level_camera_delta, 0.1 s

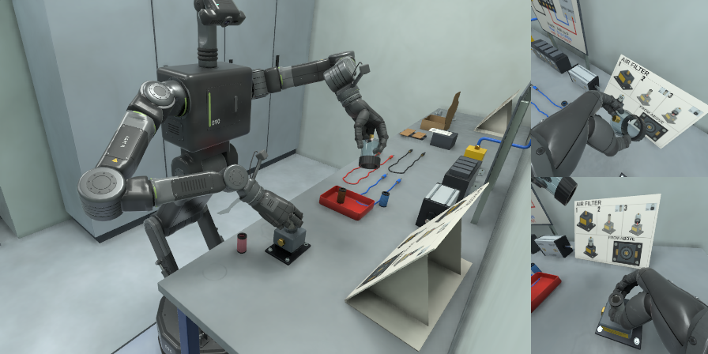R 108 538 799, 44 75 49, 75 -1 -66, 25, tips 16 26 124, 24 65 125, 6 66 125, -10 43 56, -22 42 51. L 309 325 858, -9 74 -66, -96 -25 -15, 40, tips 15 -20 124, 24 -77 125, 6 -73 125, -10 -43 56, -22 -42 51. Base. Camera 1516, 3 46 89, 100 -6 0

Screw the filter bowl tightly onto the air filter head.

R499499499500502500503t500498500i500502500m500502500r500500500l501499501 L498500500500500500485t503467489i498521495m500513496r500501500l500500500 B500500500
